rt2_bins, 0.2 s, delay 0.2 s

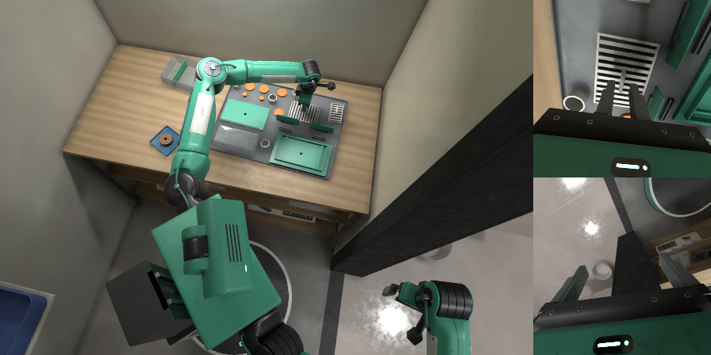R 433 -335 1092, 0 0 -100, -53 85 0, 110. L 667 455 857, 1 0 -100, -74 -67 0, 22. Base. Camera 111 -166 2014, 19 34 -92, 85 -52 -1

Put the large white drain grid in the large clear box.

0 128 128 128 128 128 128 0 128 128 123 128 128 128 204 128 128 128
